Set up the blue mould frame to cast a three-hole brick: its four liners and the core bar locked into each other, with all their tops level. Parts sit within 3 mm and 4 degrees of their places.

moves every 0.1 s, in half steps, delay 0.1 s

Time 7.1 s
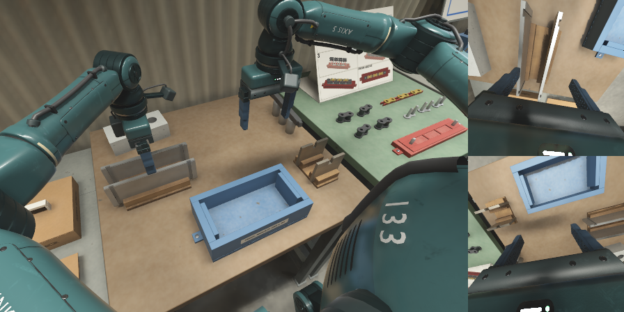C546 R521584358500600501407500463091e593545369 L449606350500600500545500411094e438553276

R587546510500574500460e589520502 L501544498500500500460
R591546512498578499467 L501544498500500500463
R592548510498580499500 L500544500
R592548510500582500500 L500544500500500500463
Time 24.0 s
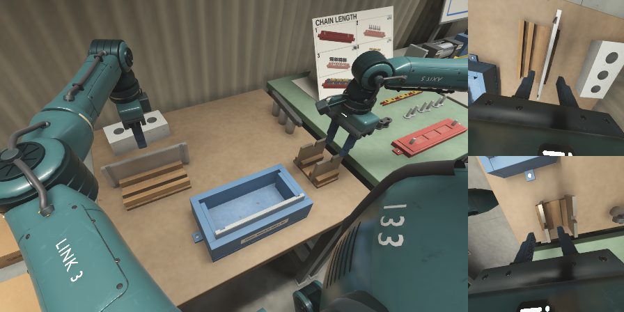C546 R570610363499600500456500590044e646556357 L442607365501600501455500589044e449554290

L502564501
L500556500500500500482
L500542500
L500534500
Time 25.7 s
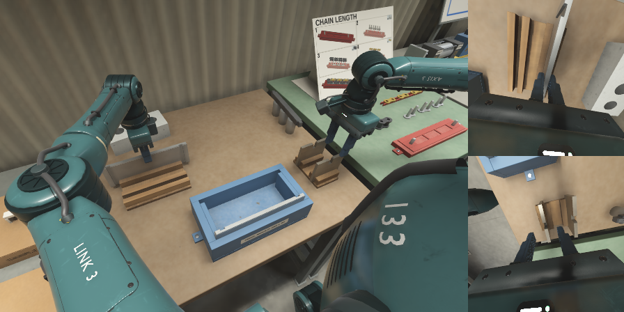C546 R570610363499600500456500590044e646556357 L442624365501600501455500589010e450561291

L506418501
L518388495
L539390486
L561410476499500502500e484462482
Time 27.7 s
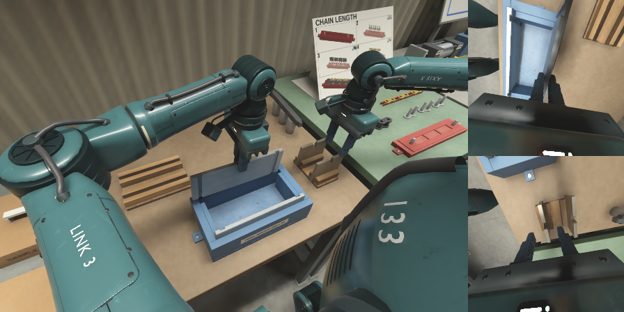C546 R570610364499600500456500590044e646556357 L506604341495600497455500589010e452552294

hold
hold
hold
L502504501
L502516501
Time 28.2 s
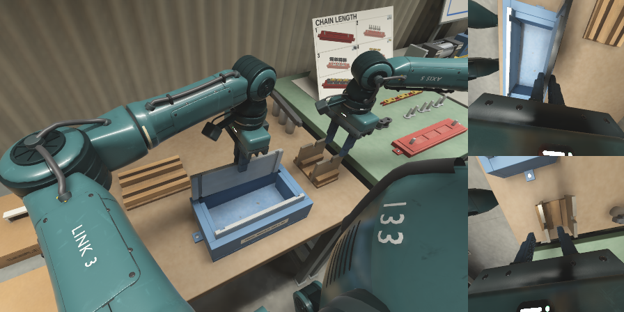C546 R570610364499600500456500590044e646556357 L506603341495600497455500589010e452552294

L501514503
L502504510
L513496515501500498500
L523496512502500496500
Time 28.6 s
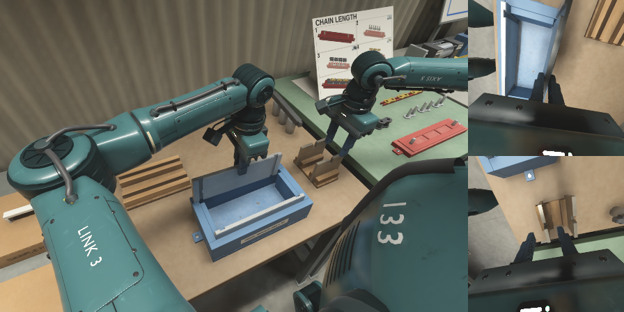C546 R570610364499600500456500590044e646556357 L507608343496600497455501589010e453555294

L516500507505500493500
L502504501506500492500
L498500499505500493500
L500494500503500497500
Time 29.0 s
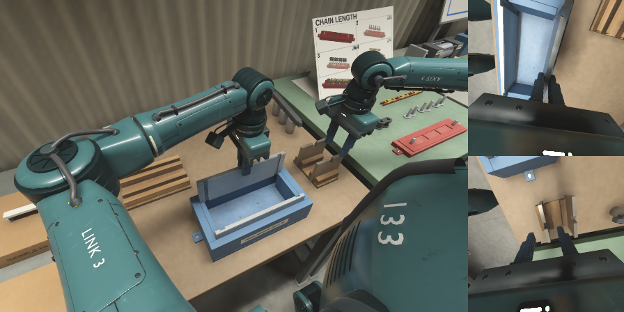C546 R570610363499600500456500590044e646556357 L509610344501600499455501589010e453557294

hold
hold
L502510501
L502530501
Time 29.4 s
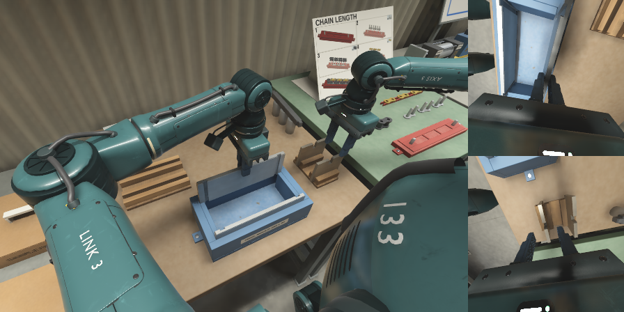C546 R570610364499600500456500590044e646556357 L509610344501600499455501589010e453557294

L501544498
L501546498e500524496
L501534498e501514498
L503518499e502504501
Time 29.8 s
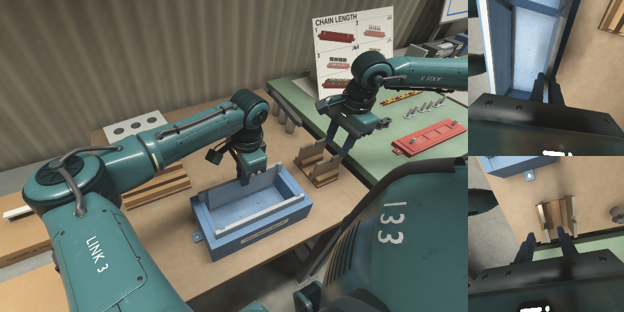C546 R570610364499600500456500590044e646556357 L508621343501600500455500589010e453562293

L503504499e500500500
hold
L501494498
hold
L501502498500500500518
hold
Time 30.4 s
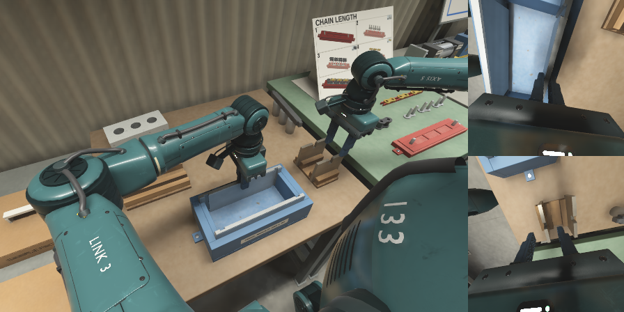C546 R570610364499600500456500590044e646556357 L509623344501600500455500589010e453563293

hold
hold
hold
hold
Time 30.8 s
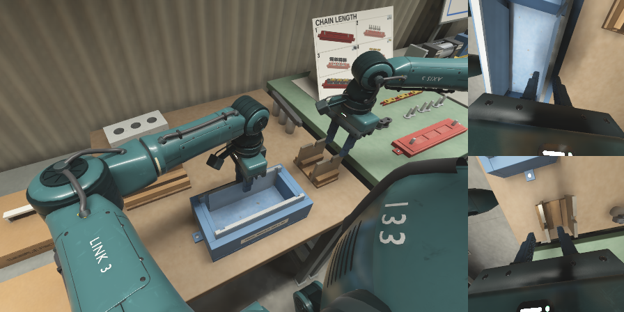C546 R570610363499600500456500590044e646556357 L509623343501600500455500589028e453563293

R501518498 L500484500500500500516
R499536497 L498462499
R501546498501500498500 L493436497
R501546498501500498480 L483420488
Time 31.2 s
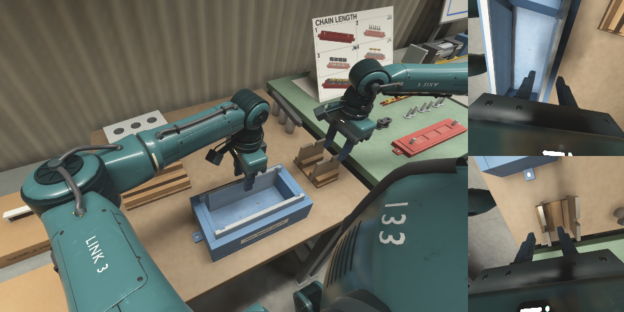C546 R570615363499600500456500590044e646557357 L508618343501600500455500589044e453562293

R501542498 L465422471
R500534500500500500460 L447434457e451464452
R500518500500500500460 L431450448e444468438
R498506499500500500460 L425462443
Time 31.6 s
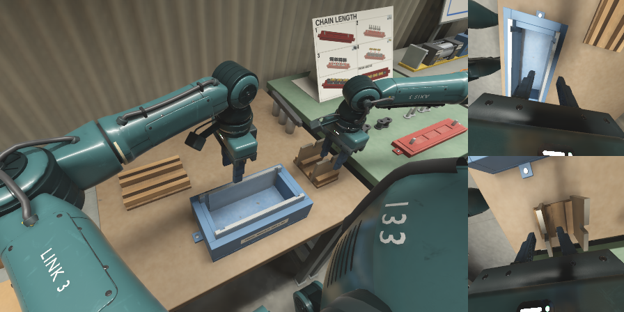C546 R570623363500600500456500590038e645560357 L500602336501600501455500589044e446554287

R500498500500500500466 L422470439
R500498500 L422474439497500501500
L423474438
L421474437
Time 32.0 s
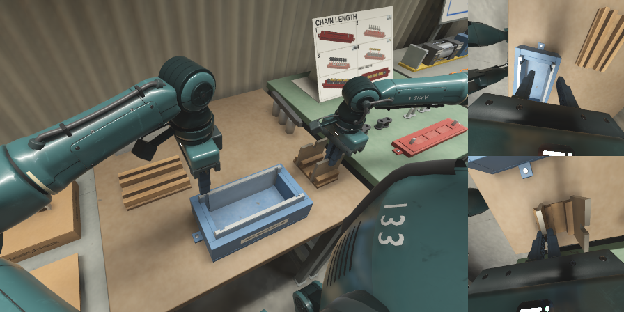C546 R570623363500600500456500590008e645561357 L483596323501600501455500589044e434551270

L422474439
L422474439
L428474444e484486412
L435478450
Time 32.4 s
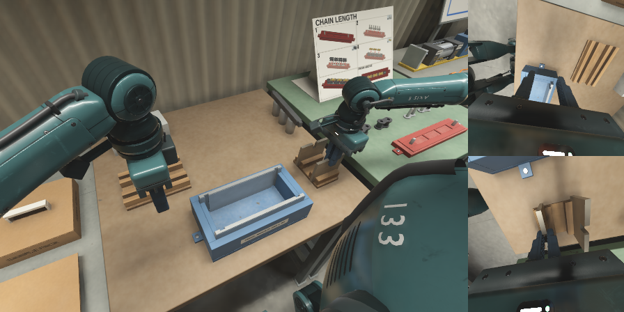C546 R570623363500600500456500590008e645561357 L466590310501600501455500589044e427550250

L451484463
L467490477
L485494489
L495498496
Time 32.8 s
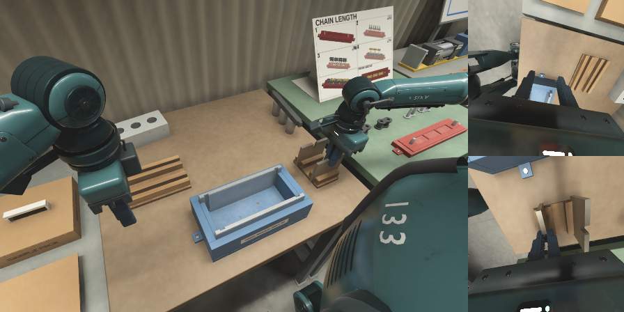C546 R570623363500600500456500590008e645560357 L457587303500600501455500589044e426548237

hold
hold
R500480500
R498458499
R495428498500494500500
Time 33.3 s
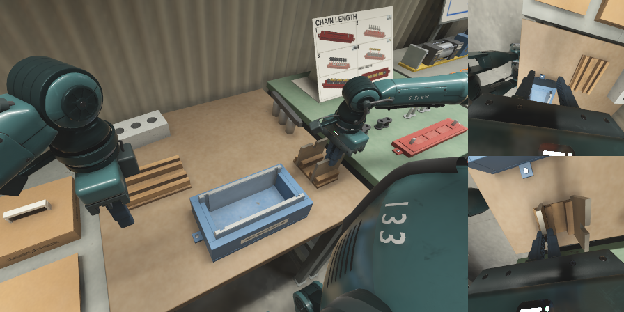C546 R570622363500600500456500590008e645560357 L457587303500600500455500589044e426548236

R488410493500486500500
R472410485499466502500
R454424475499444502500
R446446468500430500500e442478532
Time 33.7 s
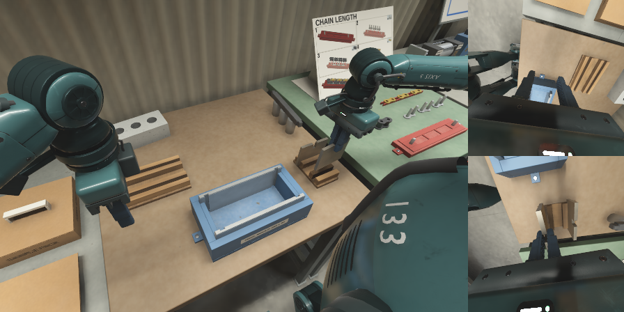C546 R567606361500600500445500583008e643556359 L457587303500600500455500589044e426548236

R443466466502426501500
R441482465500424500500
R441492465500424500500
R441496465499424502500
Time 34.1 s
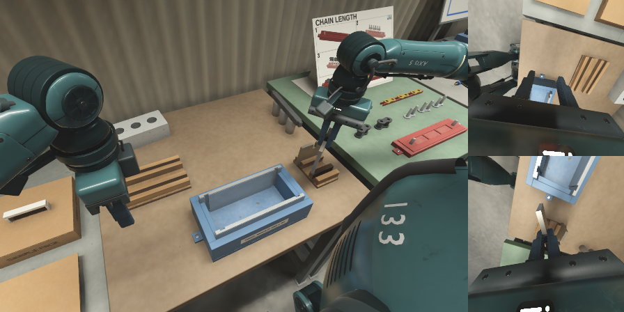C546 R556598354500600500410500543008e629553365 L457587303500600500455500589044e426548236

R441496465499424502500 L500500500
R441496465500426500500
R445498467500428500500e434496510
R456500472500440500500e447492507
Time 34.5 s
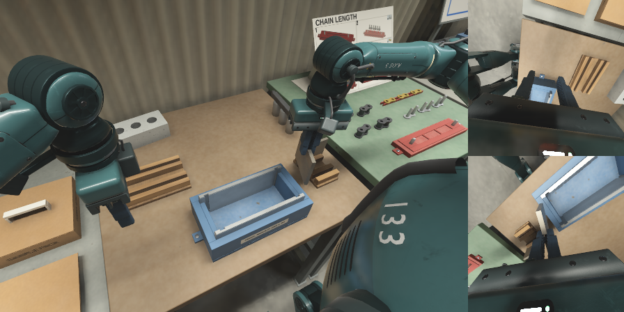C546 R543598347500600500401500488008e614553369 L457587303500600500455500589044e426548236

R469500480499458502500
R485502489500478500500
R495500498
R500502500
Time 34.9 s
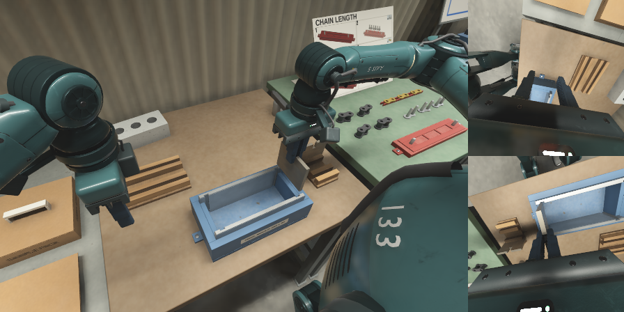C546 R536598342500600500410500456008e605553370 L457587303500600500455500589044e426549237

hold
hold
R500496500
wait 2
R500508500
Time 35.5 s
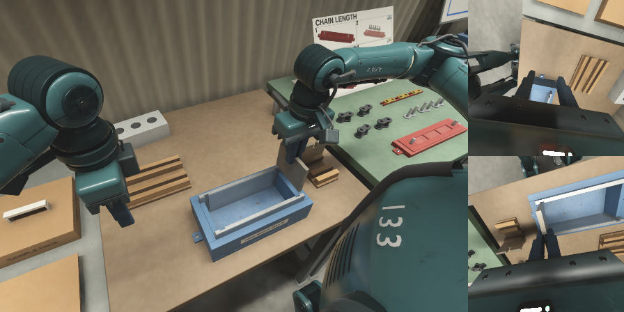C546 R536599342500600500410500456008e605553370 L457587303500600500455500589044e426549237

R500518500501500503500
R500520500
R500516500500500500500
R500512500
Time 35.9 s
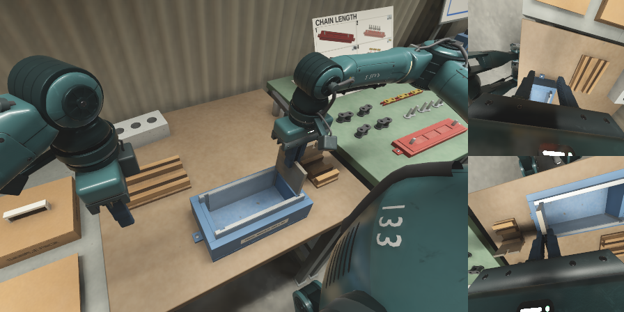C546 R536602342499600501410499456008e606555370 L457587303500600500455500589044e426549236

R501510498
R501506498
hold
hold
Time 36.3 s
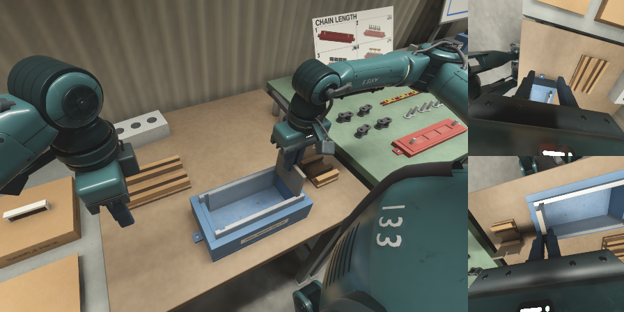C546 R536605342500600501410500456008e606556370 L457587303500600500455500589044e426549236

hold
R500512500
R500530500
R500548500
R500556500
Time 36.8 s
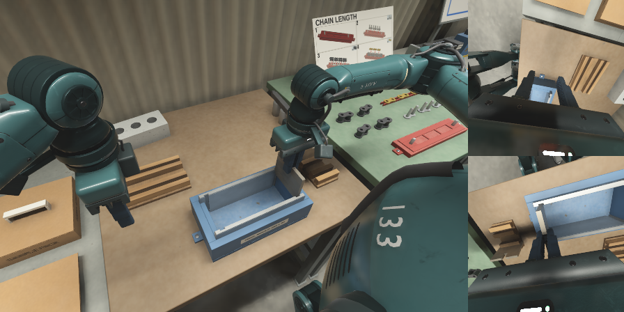C546 R536608342500600501410500456008e606558370 L457587303500600500455500589044e426549236

R500554500
R500546500
R500534500
R500522500
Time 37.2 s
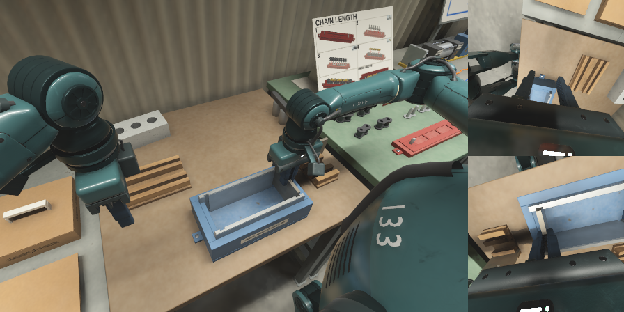C546 R536620342499600501410500456008e606564369 L457587303500600500455500589044e426549236

hold
hold
hold
R500504500500500500518
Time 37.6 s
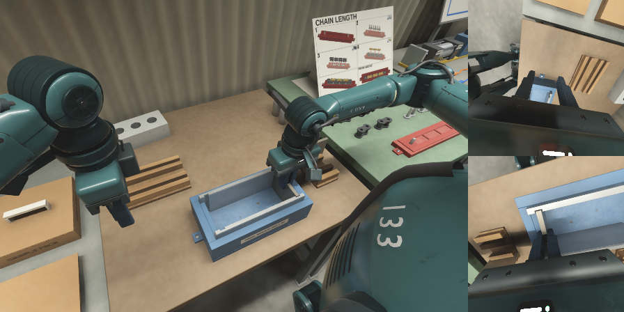C546 R536623342500600501410500456008e606565369 L457587303500600500455500589044e426549236

hold
hold
hold
hold
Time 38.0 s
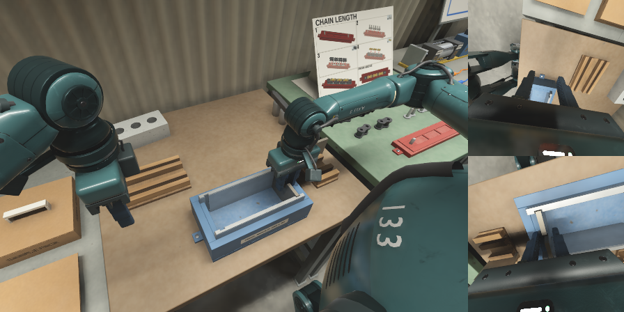C546 R536623342500600501410500456026e606566369 L457587303500600500455500589044e426549236

hold
R500480500500500500518
R502458501500502500500
R509434510500514500500
R518424523500530500500
